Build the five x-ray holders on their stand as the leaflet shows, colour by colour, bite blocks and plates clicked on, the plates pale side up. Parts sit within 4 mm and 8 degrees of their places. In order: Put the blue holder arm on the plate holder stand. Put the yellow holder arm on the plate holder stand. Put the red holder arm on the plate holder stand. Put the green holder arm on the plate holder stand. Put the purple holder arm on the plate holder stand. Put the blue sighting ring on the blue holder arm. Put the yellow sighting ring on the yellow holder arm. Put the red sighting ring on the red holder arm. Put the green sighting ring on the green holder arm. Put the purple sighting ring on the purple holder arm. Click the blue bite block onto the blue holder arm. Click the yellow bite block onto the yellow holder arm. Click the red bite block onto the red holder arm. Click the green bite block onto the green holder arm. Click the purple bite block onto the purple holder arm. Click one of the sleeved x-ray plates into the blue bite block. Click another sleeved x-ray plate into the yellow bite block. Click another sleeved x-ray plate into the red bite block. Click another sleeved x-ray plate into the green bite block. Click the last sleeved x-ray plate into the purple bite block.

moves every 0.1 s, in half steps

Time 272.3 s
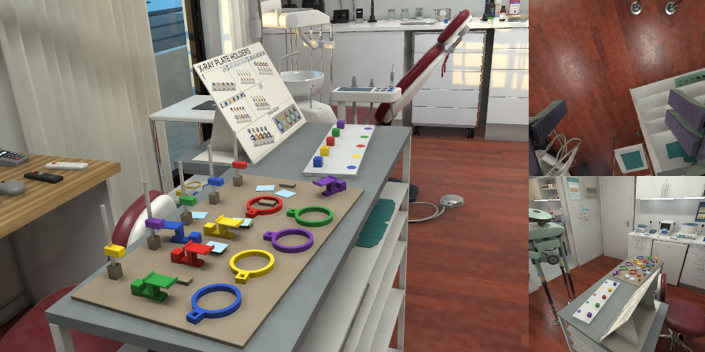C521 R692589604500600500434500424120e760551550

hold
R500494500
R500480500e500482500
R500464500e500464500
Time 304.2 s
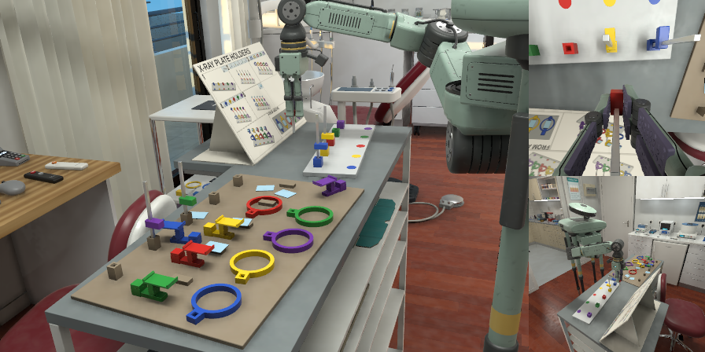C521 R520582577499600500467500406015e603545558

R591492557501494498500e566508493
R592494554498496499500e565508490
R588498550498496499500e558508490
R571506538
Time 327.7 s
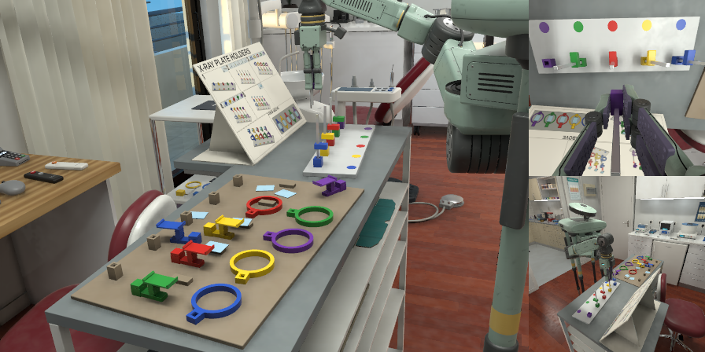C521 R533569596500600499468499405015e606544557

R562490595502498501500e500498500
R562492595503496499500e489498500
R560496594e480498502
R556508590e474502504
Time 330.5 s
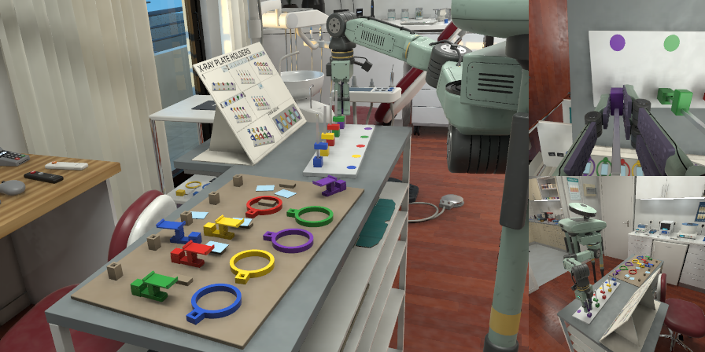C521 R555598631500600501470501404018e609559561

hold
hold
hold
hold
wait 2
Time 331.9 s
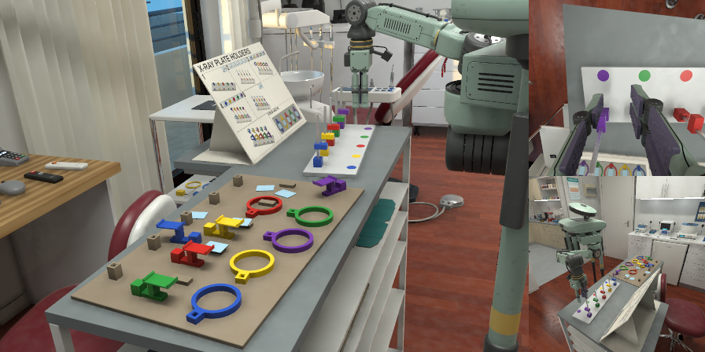C521 R567590617500600501470501405036e628552554

R471502388497504501500e549496475
R463502391e531494483
R455502390498504499500e521494487
R452502391497504501500e510490491
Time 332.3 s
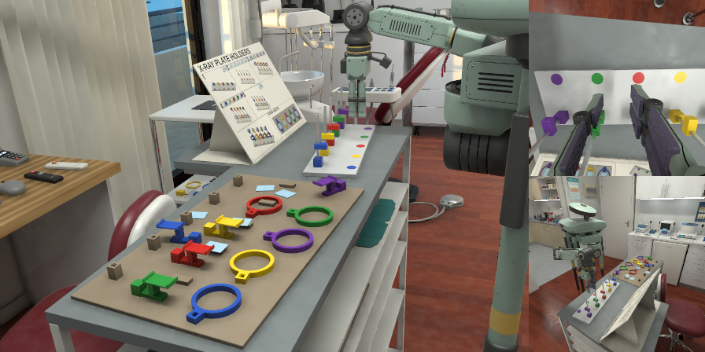C521 R560590594500600502467502406036e636551550

R453502394497506501500e502490494
R452502391497506501506e497488497
R452502391497506501500e490484498
R451502393497504501500e482480501
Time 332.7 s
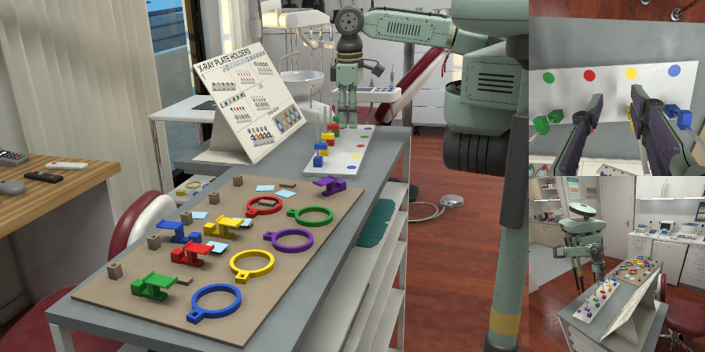C521 R551590571500600502463502407040e636548548

R451502393497504501500e476480505
R452502391497504501500e469478507
R454502392497506501500e463476506
R451502389497506501500
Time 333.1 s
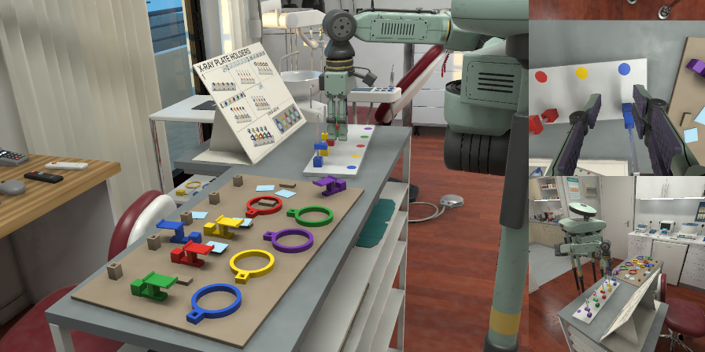C521 R541591549500600502460501408042e631543549

R451502389497506501500e441496523
R453502394e432506528
R453502394497504501500e418512531
R452502391498506499500e410498523
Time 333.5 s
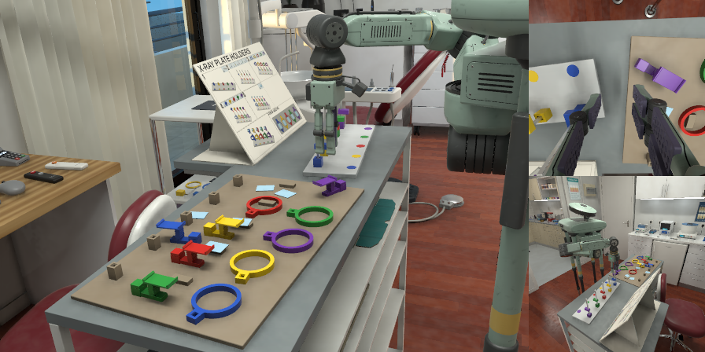C521 R533591529500600501457501410042e617542554

R452502391498506499500e402496518
R452502391497506501500e392502514
R453502394497504501500e382514512
R453502394497504501500e379504499
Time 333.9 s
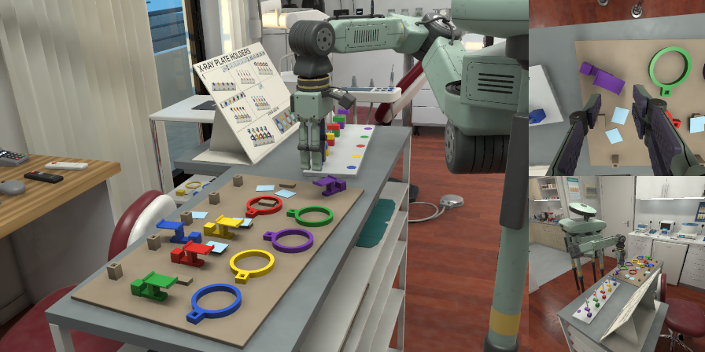C521 R522592504500600501453501412042e594542556

R452502391497506501500e372506490
R455502395499506502500e378502480
R453502394499504502500e370510470
R451502393499504502500e375504457
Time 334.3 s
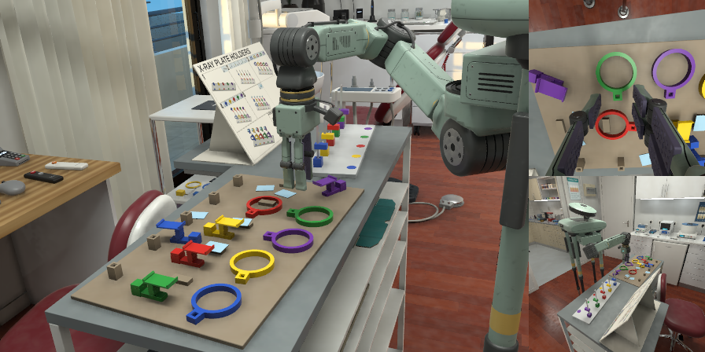C521 R513592481500600501450501413042e567542552

R453502394498506499500e378512449
R454502392498506499500e387504438
R453502394497504501500e399498430
R455502395499504502500e403510427
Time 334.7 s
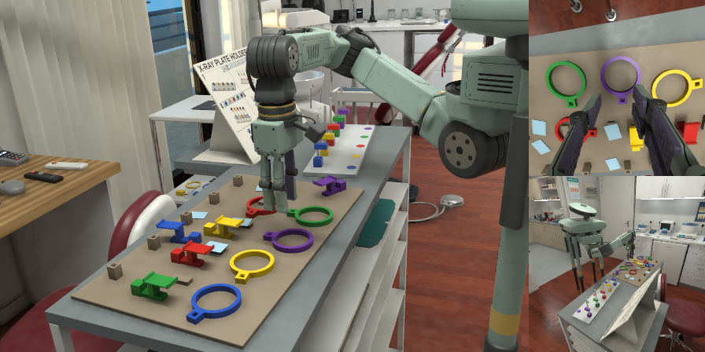C521 R503592459501600500447501415042e544543539

R454502392499506502500e405512417
R453502394499506502500
R452502396
R453502394499504502500
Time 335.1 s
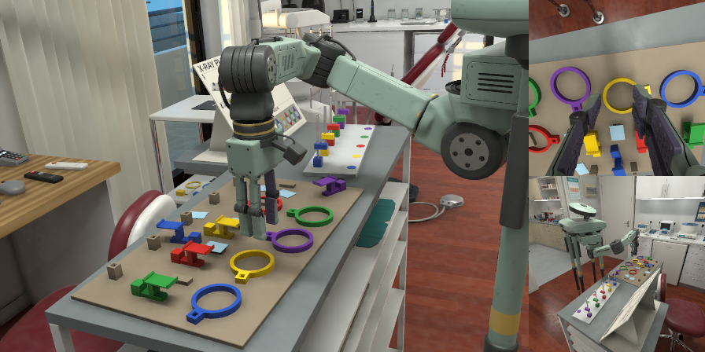C521 R494593436501600501444501417042e526543519

R453502394e449494403
R452500396497504503500e456494402
R448500396e462500400
R444502405e467508402
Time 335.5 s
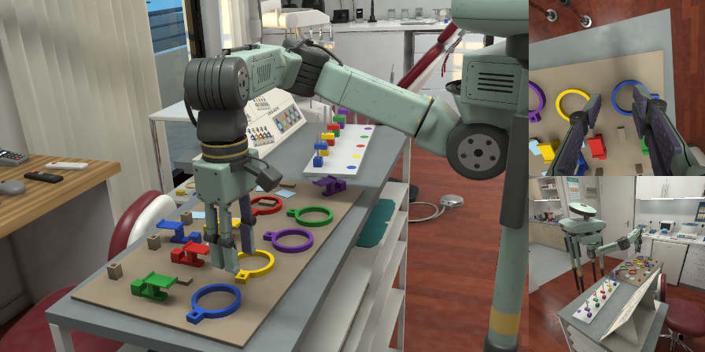C521 R485593413501600500441501419042e516543497

R442504432499500502500e477512421
R439506464e484512446
R441514495
R453522513
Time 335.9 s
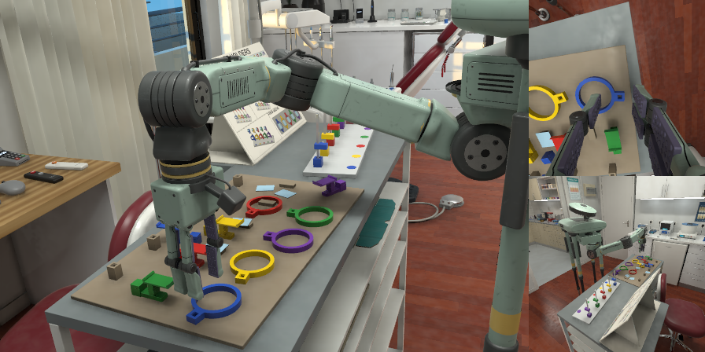C521 R473595404501600500441501419042e512546484

R472518516
hold
hold
hold
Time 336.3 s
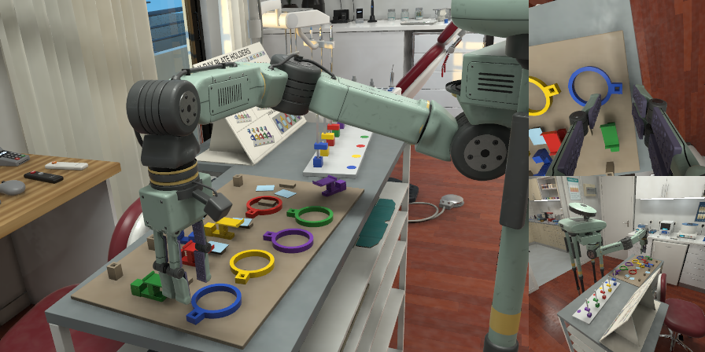C521 R470597405500600500441500419042e511547485

R501520503500502500500
R503540503
R501550503
R502548501e497514507
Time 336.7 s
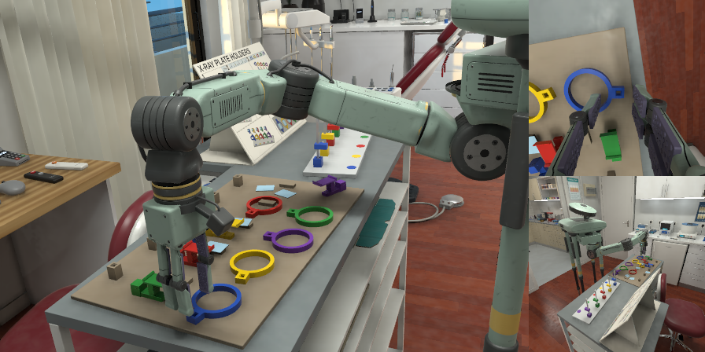C521 R470603406500600500441500420042e510551486

R502538501e498510506
R502524501
R500514500
hold
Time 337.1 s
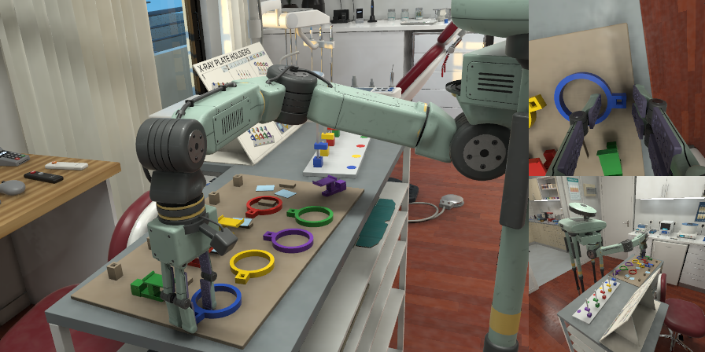C521 R470610406500600500441500419042e510553487

hold
R500498500500500500475
hold
R500500500
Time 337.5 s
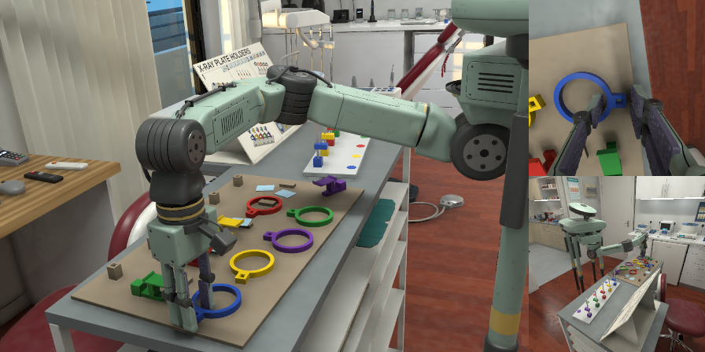C521 R470609406500600500441500419033e510553487

hold
hold
hold
hold
